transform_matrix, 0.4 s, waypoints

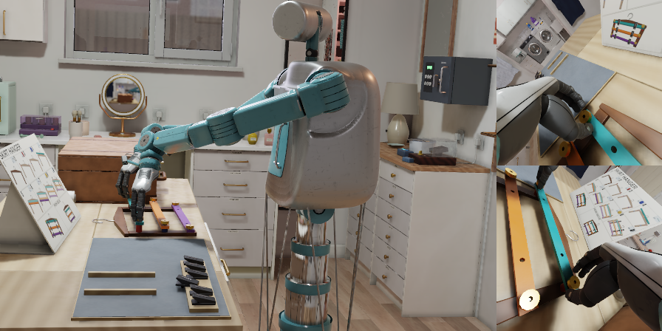R 566 -246 61, 0 0 -100, 73 68 1, 33, tips 14 23 124, 24 71 125, 7 71 125. L 540 73 62, 1 1 -100, -17 -98 -1, 33, tips 15 -23 124, 24 -71 125, 6 -71 125. Base. Camera 559 2048 530, -16 -97 -15, -99 16 5
right matrix: -0.683 0.731 0.004 0.566 0.731 0.683 0.004 -0.246 0.000 0.005 -1.000 0.061; gripper: 0.033; thumb: 0.014 0.023 0.124; index: 0.024 0.071 0.125; middle: 0.007 0.071 0.125
left matrix: 0.985 -0.174 0.007 0.540 -0.174 -0.985 0.008 0.073 0.005 -0.009 -1.000 0.062; gripper: 0.033; thumb: 0.015 -0.023 0.124; index: 0.024 -0.071 0.125; middle: 0.006 -0.071 0.125
base: 0.000 0.000 0.000

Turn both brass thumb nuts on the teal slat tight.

right matrix: -0.679 0.734 0.001 0.566 0.734 0.679 0.006 -0.246 0.004 0.005 -1.000 0.061; gripper: 0.024; thumb: 0.016 0.031 0.123; index: 0.024 0.066 0.125; middle: 0.007 0.065 0.124
left matrix: 0.985 -0.175 0.007 0.541 -0.175 -0.985 0.008 0.073 0.005 -0.009 -1.000 0.062; gripper: 0.019; thumb: 0.015 -0.029 0.123; index: 0.024 -0.068 0.125; middle: 0.007 -0.067 0.124
